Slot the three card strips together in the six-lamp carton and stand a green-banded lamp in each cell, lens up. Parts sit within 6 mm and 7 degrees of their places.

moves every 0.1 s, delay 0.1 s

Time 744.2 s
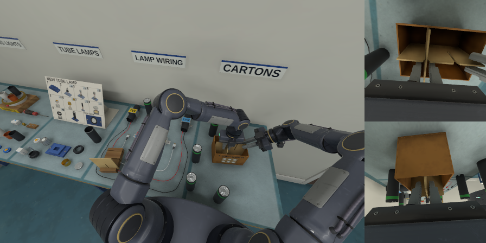C550 R580671351429570507490500400016e610577289 L558674348499600500600501490016e489581334

R506482497 L499476498e495492498
R509469497 L497463498e492484495
R509461495500499499540 L492457498500502500506e487480494
R492467487500495495540 L475468496500507500500e474479498
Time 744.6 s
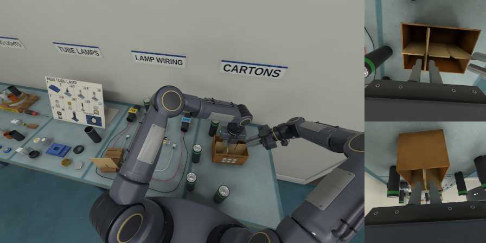C550 R584661350429570507490500400016e609570284 L558661348500600500599500490016e485574332

R472481479500490490540 L456485495500511500500e461480501
R459493476500488488540 L447495494500513500500e455482501
R457499474500487487540 L446498494500514500500e455485499
R456501473501487487531 L447499493500514500500e455487496
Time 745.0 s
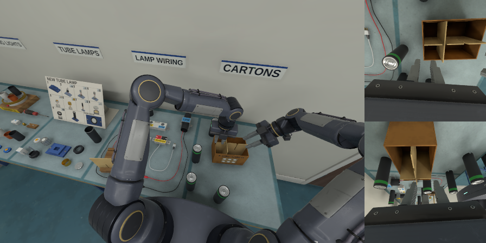C550 R572654341440580498505501400051e600558281 L540655346500600500596500473022e466566332

R456501474502487487500 L446500493500514500500e455488493
R457501474502488488500 L446500493500513500500e456489490
R458501475502488488500 L447500494500513501500
R458501476503487488500 L448500493499514501500
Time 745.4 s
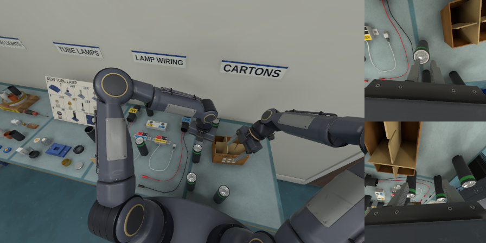C550 R554655330458590490524501403075e588549278 L516655343500600501589500454022e446560327

R457500476504487488500 L447500493499514500500
R456500476505488488500 L447500493500513500500
R457500475505488489500 L447499493500513500500e462491474
R457501476505487489500 L447499493500514500500e464491470
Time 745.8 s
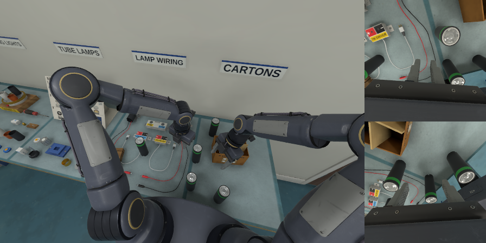C550 R535655320477597490542501409075e575543277 L494655341500600500577500437022e429555316

R457503477506487489500 L447500494500514501500e469490467
R459508478507488490500 L447500494500514501500
R463513478506489491500 L447499493500514500500
R473513483505491493500 L447499493500514500500
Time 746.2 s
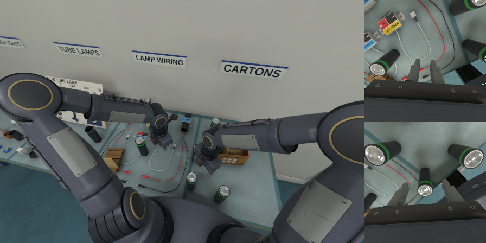C550 R517658310494600496558500419075e556540278 L470656338500600500562500422022e418549299

R485510490503495496500 L449500493500514501500
R493506495502498499500 L448500493500514501500
L449499493500514500500
L448499493500514500500
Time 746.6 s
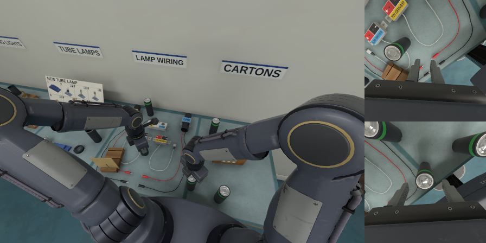C550 R511662307500600500564500423075e549541278 L447656335500600500545500411022e417544284

L449500493500514501500e501494480
L447500493500514501500e500496484
L447499493500514501500e500497487
L447499493500514501500
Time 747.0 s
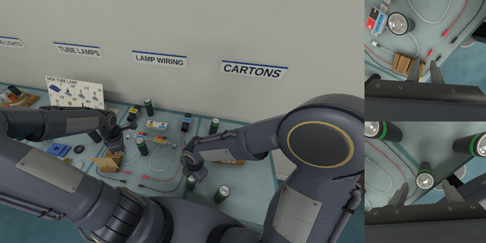C550 R511662307500600500564500423075e549541279 L428656333500600500528500404022e417542278

L448501493500514500500
R501499499 L452507493500514500500
L454513493500513501500
L467513495501509501500
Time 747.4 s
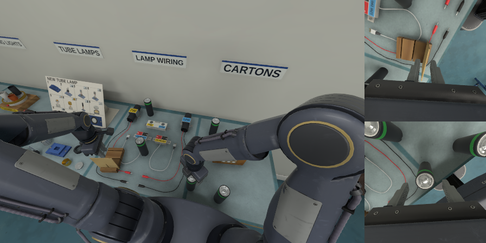C550 R511662307500600500564500423075e549541279 L402658330501600500505500400022e411546275

L480510497501505501500
L491505498500503501500
hold
L501499499500500500500
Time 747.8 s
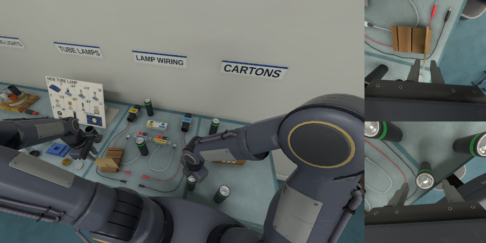C550 R511662307500600500564500423075e550541279 L394662329500600500498500400022e408548275

hold
hold
hold
L503499498
R501500499 L504499498
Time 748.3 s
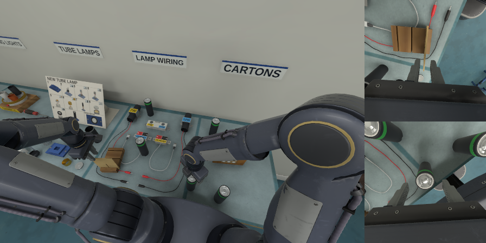C550 R511662307500600500564500423075e550541279 L394662329500600500498500400022e408548275

hold
hold
hold
R501505499 L500503499
R501511498 L501508499
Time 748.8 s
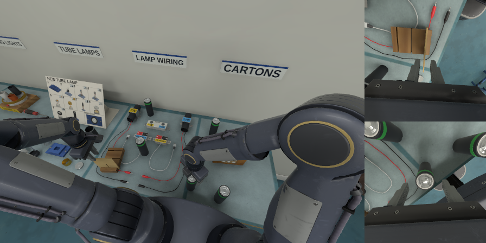C550 R511662307500600500564501423075e549541279 L395662329500600500498500400022e408548276

R501514498 L501514500
R501512499 L500517499
R501507499 L500515499
L501511499
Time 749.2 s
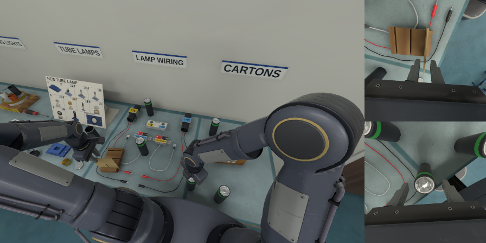C550 R511668307500600500564500423075e546543282 L395669329500600500498500400022e403552278

hold
hold
L500499499
hold
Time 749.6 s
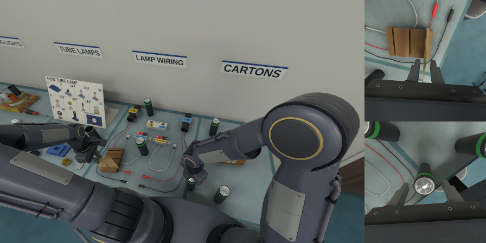C550 R511668307500600500564500423075e546543282 L395671329500600500498500400022e402553279

hold
hold
R501500499500500500493 L501499499500500500493
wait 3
L501499499500500500494
R500499499500500500493
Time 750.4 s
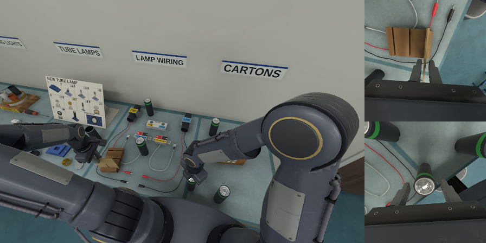C550 R511668307500600500564500423068e546543282 L395671329500600500498500400015e402553279

L500499499500500500497
R501499499500500500493
L501499498501500500497
R501500499500500500493
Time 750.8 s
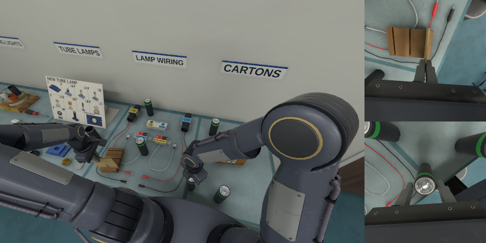C550 R511668307500600500564500423054e546543282 L395671330500600500498500400003e402553279

hold
R501500498500500500493 L500499499499500500504
hold
hold
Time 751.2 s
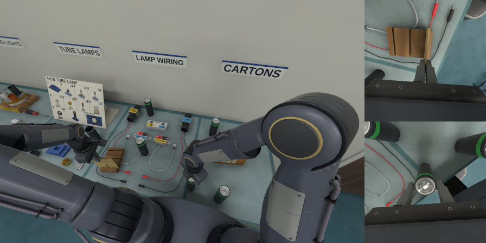C550 R511668307500600500564500423049e546543282 L395671329500600500498500400002e402553279

R501496499500500500504 L501495498
R501488498e510496495 L501486498
R500475499 L501475498
R501460499 L501464498e521482487
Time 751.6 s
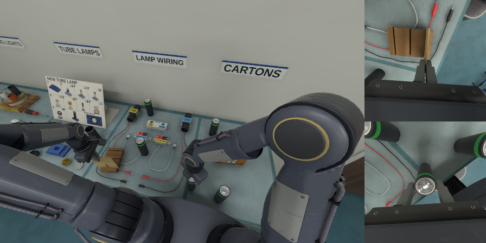C550 R511666307500600500564500423049e548542281 L395669329500600500498500400002e404551278

R501450499 L500454499e529478486
R501447498 L501447499e538475489
R505450497 L508447500500499500500
R512452495 L519450501500497500500
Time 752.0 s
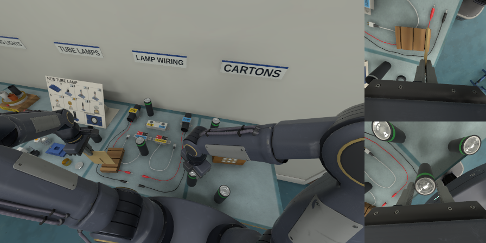C550 R512643307500600500564500423049e561535266 L395647329500600500499500400002e422539272

R523459490 L532461502500494500500
R535471485 L545477503500491500500
R543483482 L552489504500490499500e535491497
R547492480 L555496504500489499500
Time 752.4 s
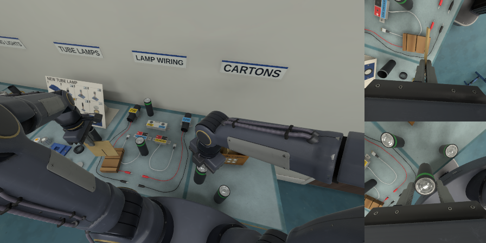C550 R521629303500600500564500423049e570534254 L408633331500600500507500400002e438533271

R549497479 L556499504500489500500
R549499479 L556499504501489500500e523497496
R547499480 L554499504501489499500e523498498
R547499481 L556500505500489499500e523499500
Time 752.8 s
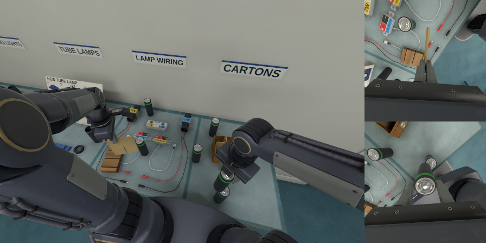C550 R542627295499600500564501423049e582535235 L432632333499600500523500403002e449531270

R540499484 L556500505500489499500e526500502
R527499489 L555500505500489499500e531501502
R516499493 L555499505500489499500e535502502
L554499506500489499500
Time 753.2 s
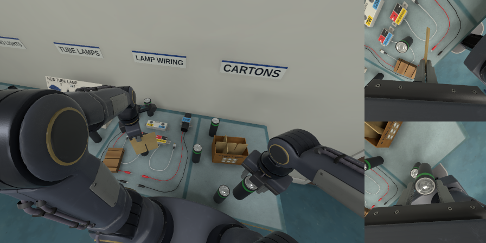C550 R558626288499600500564501423049e586539220 L456633336500600500539500408002e462531270

L554499506501489500500
L556499506501489500500
L556499505500489499500
L555499505500489499500
